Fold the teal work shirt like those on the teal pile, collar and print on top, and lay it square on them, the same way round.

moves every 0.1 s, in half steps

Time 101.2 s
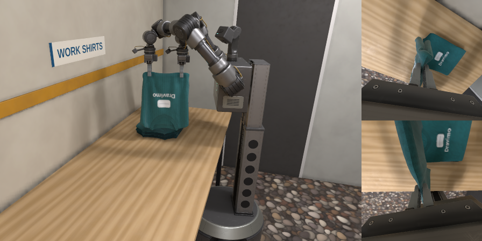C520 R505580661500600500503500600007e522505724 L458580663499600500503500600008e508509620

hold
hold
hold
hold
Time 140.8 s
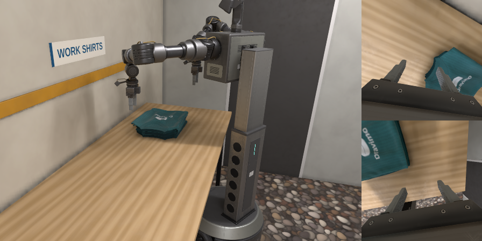C520 R531611752500600501525500597078e559510797 L436623642500600501508499600078e459539589

hold
hold
hold
hold
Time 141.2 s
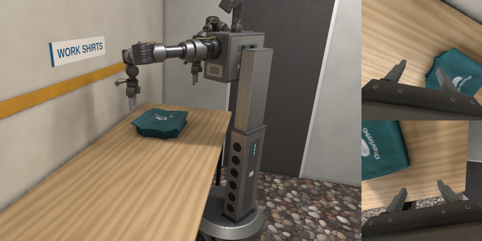C520 R531611752500600501525500597078e559510796 L436623642500600501508499600078e459539589

done
